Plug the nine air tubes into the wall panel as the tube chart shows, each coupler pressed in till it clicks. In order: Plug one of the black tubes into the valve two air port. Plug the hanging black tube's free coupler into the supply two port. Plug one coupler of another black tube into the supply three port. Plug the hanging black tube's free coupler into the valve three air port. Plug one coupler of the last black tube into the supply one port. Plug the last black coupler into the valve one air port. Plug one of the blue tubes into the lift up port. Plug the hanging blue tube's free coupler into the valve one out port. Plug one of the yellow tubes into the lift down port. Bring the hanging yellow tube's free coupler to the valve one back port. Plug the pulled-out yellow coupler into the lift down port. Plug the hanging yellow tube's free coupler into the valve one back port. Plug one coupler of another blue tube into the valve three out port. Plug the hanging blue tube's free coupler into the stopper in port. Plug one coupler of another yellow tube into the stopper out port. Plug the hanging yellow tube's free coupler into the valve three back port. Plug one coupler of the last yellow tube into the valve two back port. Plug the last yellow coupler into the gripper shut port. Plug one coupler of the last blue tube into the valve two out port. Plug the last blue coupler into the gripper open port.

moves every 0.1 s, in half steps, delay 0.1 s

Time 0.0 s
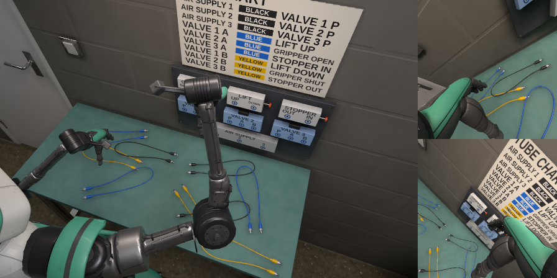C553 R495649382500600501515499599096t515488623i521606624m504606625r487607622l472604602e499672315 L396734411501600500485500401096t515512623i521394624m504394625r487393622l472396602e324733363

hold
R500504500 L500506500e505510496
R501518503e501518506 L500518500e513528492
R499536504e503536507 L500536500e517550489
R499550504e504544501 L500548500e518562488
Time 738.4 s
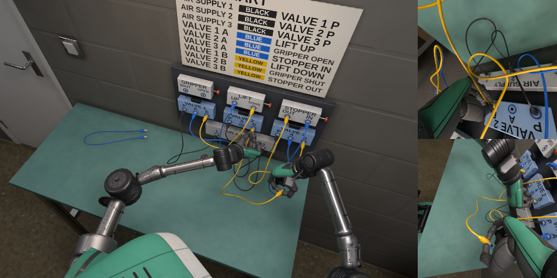C553 R557720358510595470437530572001t519535606i520557607m507545563r490543556l478541551e584701283 L536718415535500594445419521000t515458624i524442625m506452625r490457556l478458551e428711359

Lt500496499i499502500m500502499r500500501l501501501
Lt500499499i499500499m500499499r500501502
Lt500507500i500495500m501490500l501503503
Lt500514500i500491500m501480502r500501504l501502506
Lt500515501i500491501m500485501r500502508
Li500494500m500488499
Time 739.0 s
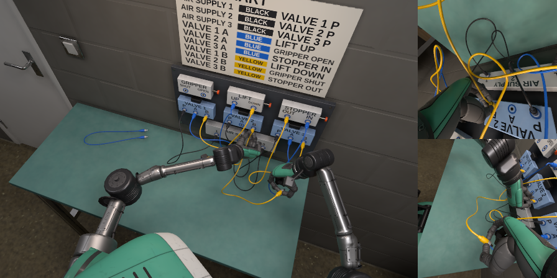C553 R557720358510595470437530572001t519535606i520557607m507545563r490543556l478541551e584701283 L536718415535500594445419520004t515462624i523439625m506446625r490458558l479460553e428711359

Lm500496499l500500502
Ll500500502
Lr500500501
L499498497
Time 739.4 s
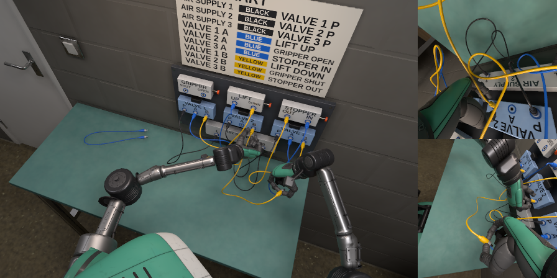C553 R557720358510595470437530572001t519535606i520557607m507545563r490543556l478541551e584701283 L536718415535500594445419520028t515474625i523431625m507431625r490460566l479461559e428711359

L499498494
L492498483
L487500468
L481500452e476496504
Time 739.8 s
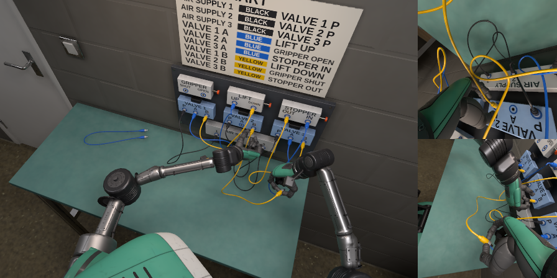C553 R557720358510595470437530572001t519535606i520557607m507545563r490543556l478541551e584701283 L535718413535500594445419521028t515475625i524431625m507431625r490460566l479461560e427711359

L477498437
R488498511 L469494427500506500500
R471496526 L465494422500516500500
R453496543e473486542 L457492419501524498500
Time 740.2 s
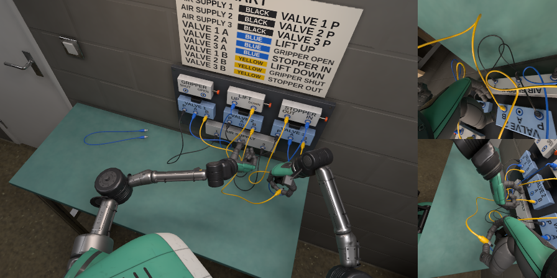C553 R555720359510595470437530572001t519535606i520557607m507545563r490543556l478541551e584701284 L529717399538500592446419522028t515475625i524431625m507431625r490460566l479461560e420711359

R444496552e466484545 L455490416501526498500
R441496554 L454488413501528498500
R441496554 L458488411500528500500
R449498548 L479488412500530500500
